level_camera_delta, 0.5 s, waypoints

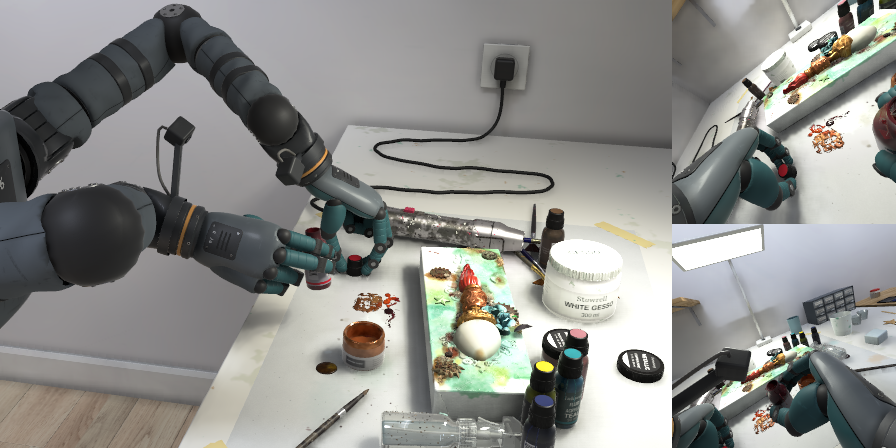R -17 458 847, 73 50 47, 62 -18 -76, 20, tips 15 26 125, 23 60 126, 7 62 126, -10 43 56, -22 41 51. L 31 534 970, 0 100 0, -100 0 -7, 16, tips 15 -31 124, 24 -62 125, 6 -61 124, -9 -40 61, -21 -40 55. Camera 548, 1 44 90, 100 -1 0

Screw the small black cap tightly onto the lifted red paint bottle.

R500501500500499500486t504535487i499483494m498482491r500500500l501499501 L500498500499500499486t501491498i499504499m500504499r499499497l500499497
